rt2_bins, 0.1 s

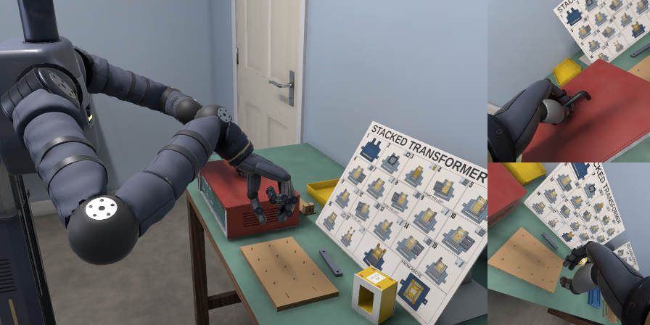R 480 -329 971, 0 -30 -96, 100 0 0, 21, tips 15 29 125, 23 64 126, 6 65 125, -10 40 66, -21 39 60. L 500 -3 929, 15 -11 -98, -99 5 -16, 0, tips 15 -49 122, 22 -55 126, 4 -43 123, -12 -44 120, -28 -53 109. Base. Camera 244 -1077 1397, 22 90 -37, 97 -24 -2

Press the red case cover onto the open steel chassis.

0 128 128 128 128 128 128 199 128 128 128 128 128 128 128 128 128 128 128 128 128 128 128 128 128 123 128 128 128 255 128 128 128 128 128 128 128 128 128 128 128 128 128 128 128 128 128 128
